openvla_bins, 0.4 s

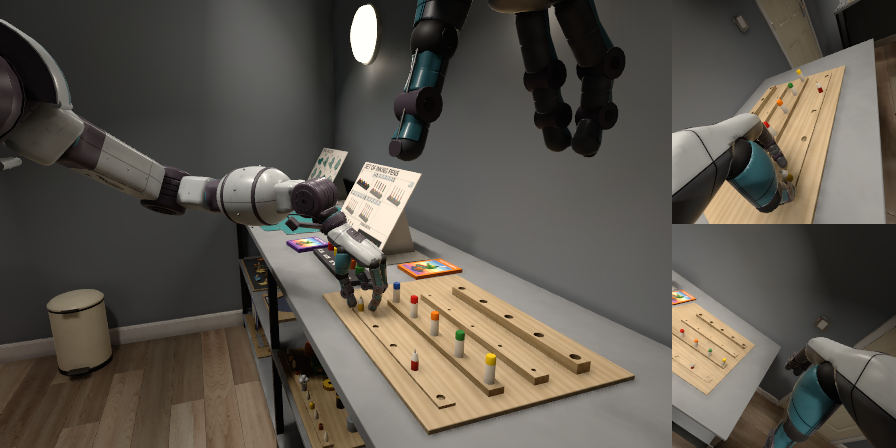R 115 -66 307, 2 97 23, 93 -10 35, 119, tips 21 -14 152, 30 130 154, 6 130 155. L 57 167 926, 5 97 23, -89 -6 45, 14, tips 21 -34 153, 23 -82 155, 9 -55 93. Base. Camera 415, -2 -97 -23

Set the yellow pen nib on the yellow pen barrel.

128 128 128 128 128 128 255 128 128 128 128 128 128 128 128 128 128 128 128 128 128 128 13 128 124 128 129 133 128 128 128 128 128 128 128
